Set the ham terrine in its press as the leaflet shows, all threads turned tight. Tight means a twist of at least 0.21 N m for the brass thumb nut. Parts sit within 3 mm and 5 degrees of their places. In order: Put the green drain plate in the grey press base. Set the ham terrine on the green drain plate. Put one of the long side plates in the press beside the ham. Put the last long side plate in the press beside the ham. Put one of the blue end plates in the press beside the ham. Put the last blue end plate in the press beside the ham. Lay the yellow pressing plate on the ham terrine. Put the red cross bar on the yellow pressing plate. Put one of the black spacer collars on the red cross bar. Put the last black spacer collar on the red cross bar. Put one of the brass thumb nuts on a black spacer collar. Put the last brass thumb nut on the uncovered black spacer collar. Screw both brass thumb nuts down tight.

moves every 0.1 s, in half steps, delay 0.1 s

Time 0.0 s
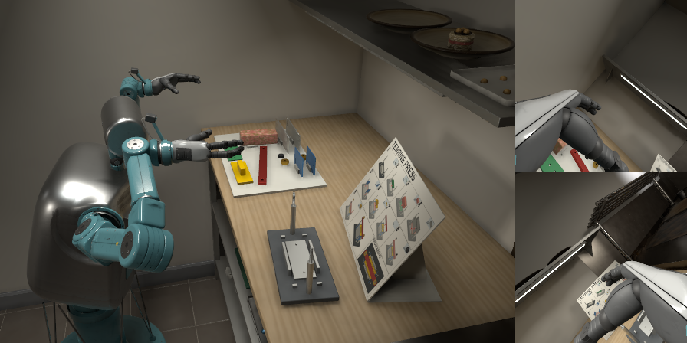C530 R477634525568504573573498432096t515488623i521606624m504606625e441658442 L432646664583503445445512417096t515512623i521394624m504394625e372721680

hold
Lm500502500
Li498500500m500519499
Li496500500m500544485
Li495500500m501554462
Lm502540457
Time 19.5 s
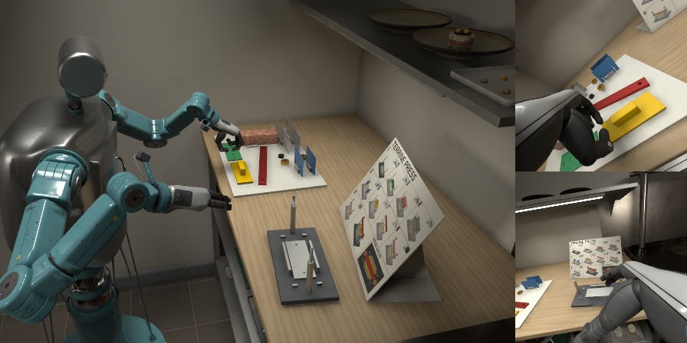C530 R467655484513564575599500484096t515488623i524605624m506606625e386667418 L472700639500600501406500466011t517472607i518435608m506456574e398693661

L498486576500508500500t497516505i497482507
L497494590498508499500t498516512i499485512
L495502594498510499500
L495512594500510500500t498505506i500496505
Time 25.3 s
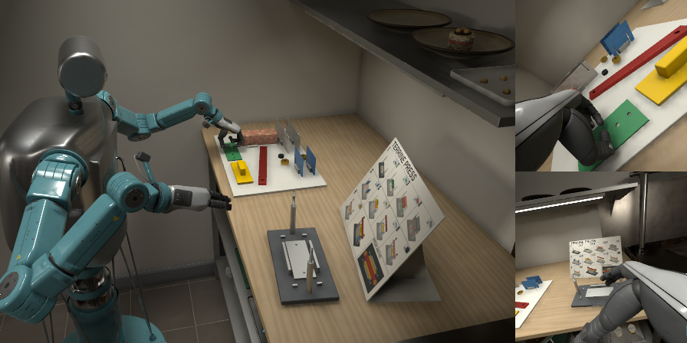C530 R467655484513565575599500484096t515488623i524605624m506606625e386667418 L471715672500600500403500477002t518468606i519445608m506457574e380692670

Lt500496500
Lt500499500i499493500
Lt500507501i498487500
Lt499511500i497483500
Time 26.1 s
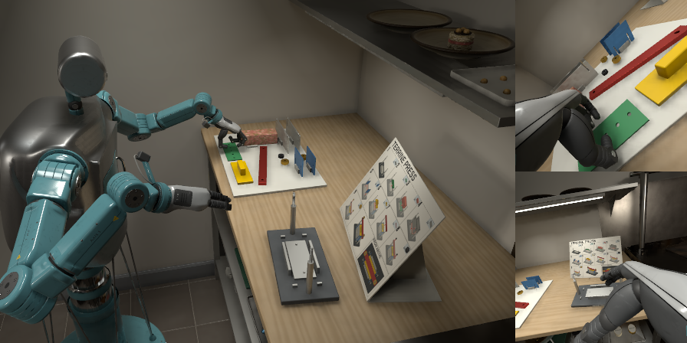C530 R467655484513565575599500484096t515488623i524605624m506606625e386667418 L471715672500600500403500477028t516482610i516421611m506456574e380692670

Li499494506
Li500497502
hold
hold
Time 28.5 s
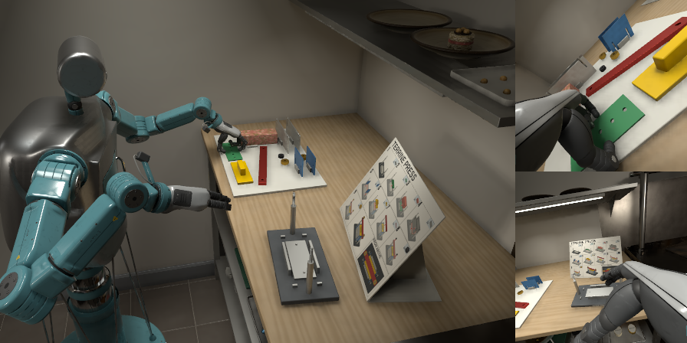C530 R467655484513564575599500484096t515488623i524605624m506606625e386667418 L471720672501600500403501476032t516486611i515421612m506456572e378693669

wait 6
Li501502500
hold
hold
L498512499
hold
hold
hold
hold
L498510499
hold
L498508499
hold
hold
hold
hold
hold
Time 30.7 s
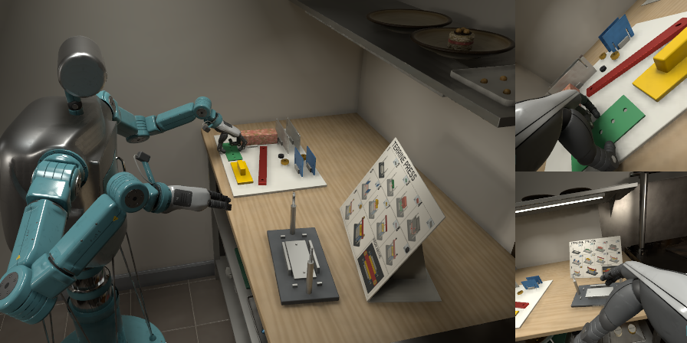C530 R467655484513564575599500484096t515488623i524605624m506606625e386667418 L471719672500600500403500476032t516486612i516421613m506456570e379693669

hold
hold
L498506499
L498504499i500503499
hold
Lt499499500
hold
hold
L500502500
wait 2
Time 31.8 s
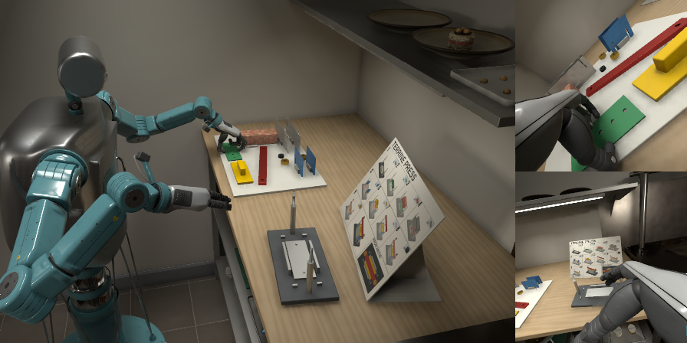C530 R467655484513565575599500484096t515488623i524605624m506606625e386667418 L471719672500600500403500476032t515486612i515421612m506456570e379693669

Lt500498499i501503498m500500499
hold
Lt500497499i500502499
L500500500t500496498i500503499
Lt500495499i500504499m500500499
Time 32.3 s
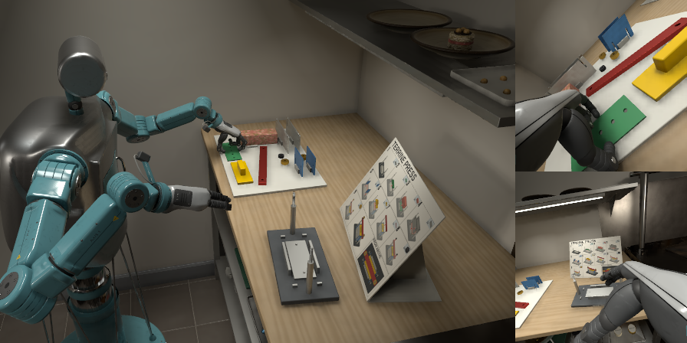C530 R467655484513565575599500484096t515488623i524605624m506606625e386667418 L471719672500600500403500476032t515486612i516421611m506456569e379693669

Lt500495499i500505499
Lt500494499m500500498
L500498500t500493499i501506499
Li501507498m500499498
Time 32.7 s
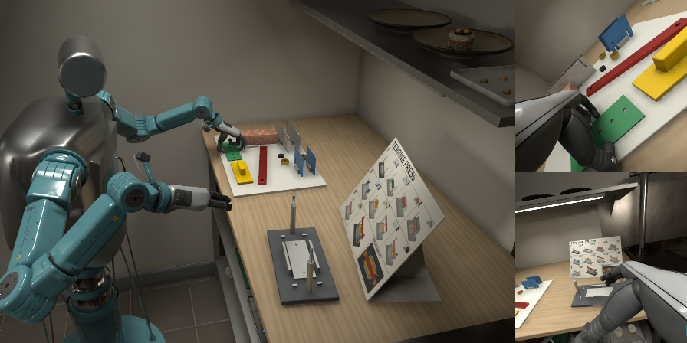C530 R467655484513565575599500484096t515488623i524605624m506606625e386667418 L471719672500600500403500476032t515486611i515421611m506456567e378693669

Lt500492499i501508498m500499498
hold
Lt500490498i501509497m500500498
hold
Lt501489498i502511497m500500498
hold
L500498500
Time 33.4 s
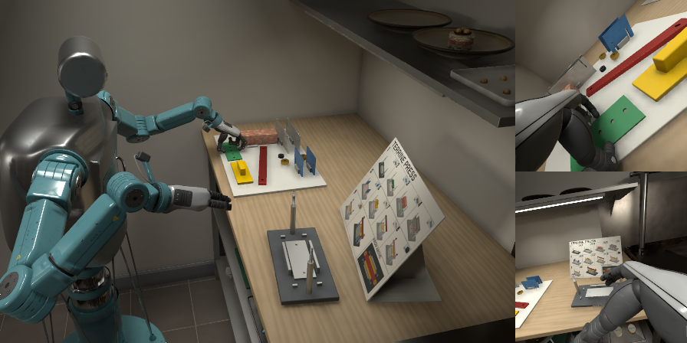C530 R467655484513565575599500484096t515488623i524605624m506606625e386667418 L471719672500600500403500476032t515486611i516421611m506455564e379693669

L500496500
L500494500
L500492500
L500490500
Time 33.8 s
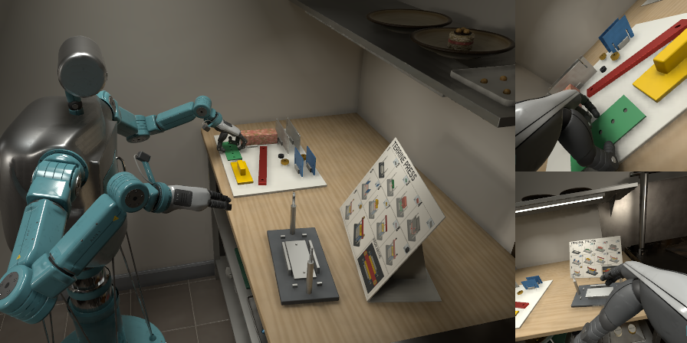C530 R467655484513565575599500484096t515488623i524605624m506606625e386667418 L471718672500600500403500476032t515486611i516421611m506455563e379693669

L500490500
L500490500
L500490500
L500492500
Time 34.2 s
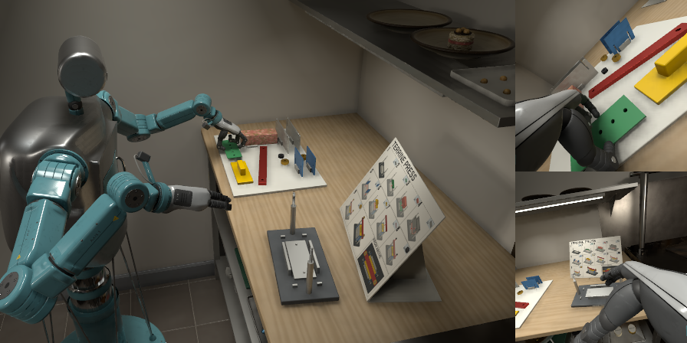C530 R467655484513565575599500484096t515488623i524605624m506606625e386667418 L471716672500600500403500476032t515486611i516421611m506455563e379692670

hold
hold
hold
L501490498
L500480494
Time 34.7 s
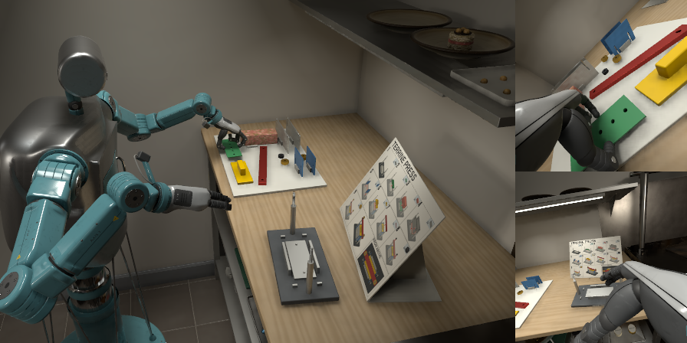C530 R467655484513565575599500484096t515488623i524605624m506606625e386667418 L471715672500600500403500476032t515486611i516421611m506455563e380692670

L501472481500498500500
L500472464
L501472445500496500500
L502474430500494500500
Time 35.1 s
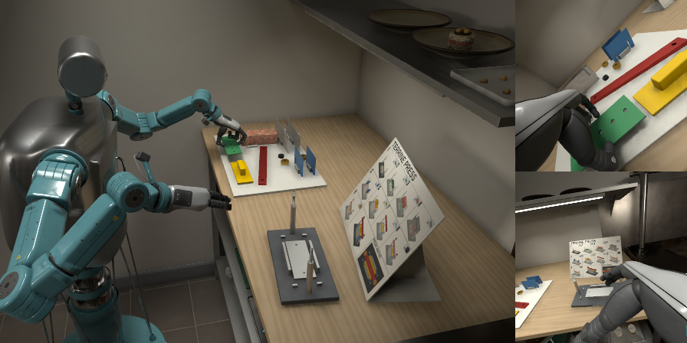C530 R467655484513565575599500484096t515488623i524605624m506606625e386667418 L471709665500600500403500474032t515486611i516421611m506455563e383691669

L503474416500494500500
L503476403499494502500
L502478396499494502500
L502478394500494500500
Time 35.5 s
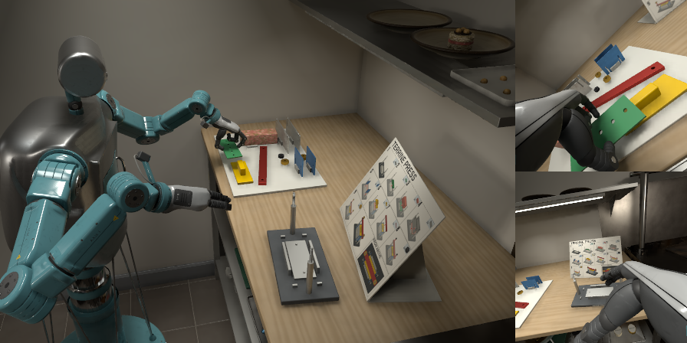C530 R467655484513565575599500484096t515488623i524605624m506606625e386667418 L472704645500600500405500470032t515486611i516421611m506455563e392694664

L503478393498494499500
L502480394498494499500
L502484407500494500500
L501488422
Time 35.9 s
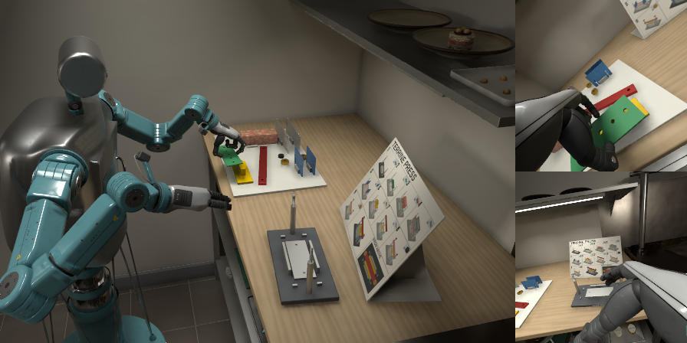C530 R467655484513565575599500484096t515488623i524605624m506606625e386667418 L472700624500600500406500465032t515486611i516421611m506455563e405696653

L502490443e537486480
L502494465e524476504
L501498485499498502500e511482510
hold
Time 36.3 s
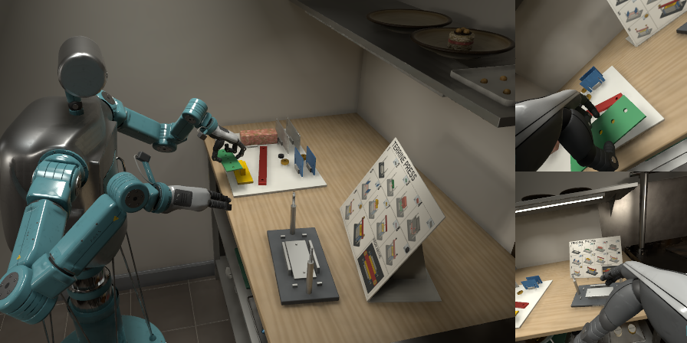C530 R467655484513565575599500484096t515488623i524605624m506606625e386667418 L472698615500600500407500464032t515486611i516421611m506455563e411693651

hold
hold
L499490496e506484513
L497482490e513466522
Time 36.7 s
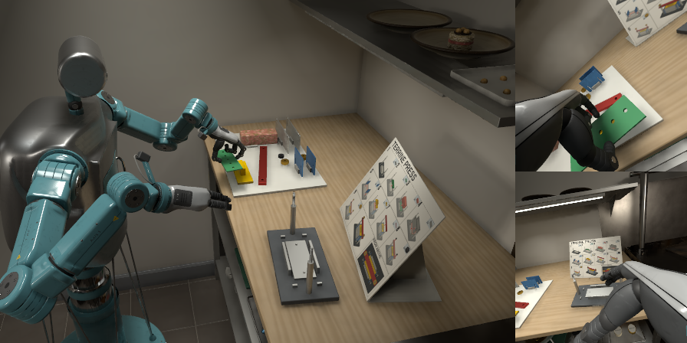C530 R467655484513565575599500484096t515488623i524605624m506606625e386667418 L472698614499600500407499464032t515486611i516421611m506455563e412692651

L493482478500502500500e520458522
L488490462e524458515
L485496448498502499500e528456506
L483502436498502499500e533456497
